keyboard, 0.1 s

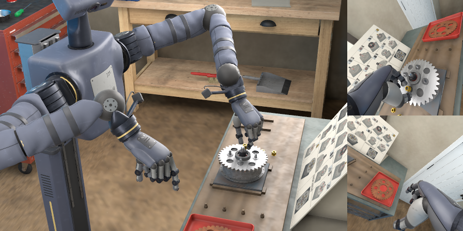R -66 724 1004, 0 100 0, 91 0 -42, 56, tips 15 -1 125, 15 95 126, 6 44 74, -10 40 65, -22 39 59. L 193 853 1372, 0 100 0, -56 0 83, 10, tips 15 -30 124, 15 -66 126, 6 -44 72, -10 -40 65, -22 -40 58. Base. Camera 1826, -2 48 88, 100 4 0

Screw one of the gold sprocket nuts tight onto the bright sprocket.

L> s1 q10 x1
